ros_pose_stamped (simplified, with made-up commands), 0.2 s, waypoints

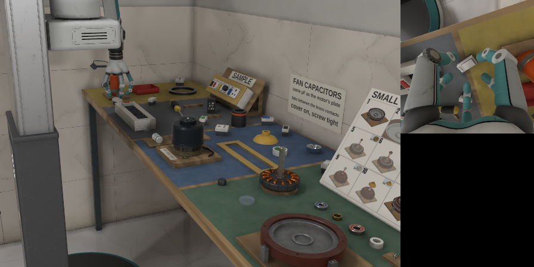R 315 503 57, 0 0 -100, 94 35 0, 66, tips 0 -41 147, 39 -13 147, 23 33 146, -24 33 146, -39 -13 146. Base. Camera -216 -1415 544, 42 85 -32, 90 -43 2
pose: {position: {x: 0.3150, y: 0.5032, z: 0.0570}, orientation: {x: 0.571, y: 0.821, z: -0.002, w: 0.001}}
gripper: {position: 0.0656}
thumb: {thumb_x: 0.0000, thumb_y: -0.0413, thumb_z: 0.1467}
index: {index_x: 0.0393, index_y: -0.0125, index_z: 0.1466}
middle: {middle_x: 0.0233, middle_y: 0.0326, middle_z: 0.1464}
ring: {ring_x: -0.0245, ring_y: 0.0329, ring_z: 0.1463}
little: {little_x: -0.0388, little_y: -0.0128, little_z: 0.1463}
base: {forward: 0.0000, left: 0.0000, turn_left: 0.000}

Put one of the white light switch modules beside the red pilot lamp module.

pose: {position: {x: 0.3155, y: 0.5030, z: 0.0490}, orientation: {x: 0.571, y: 0.821, z: -0.001, w: 0.001}}
gripper: {position: 0.0657}
index: {index_x: 0.0395, index_y: -0.0120, index_z: 0.1470}
middle: {middle_x: 0.0236, middle_y: 0.0328, middle_z: 0.1465}
ring: {ring_x: -0.0246, ring_y: 0.0334, ring_z: 0.1460}
little: {little_x: -0.0395, little_y: -0.0130, little_z: 0.1462}
base: {forward: 0.0001, left: 0.0000, turn_left: 0.000}
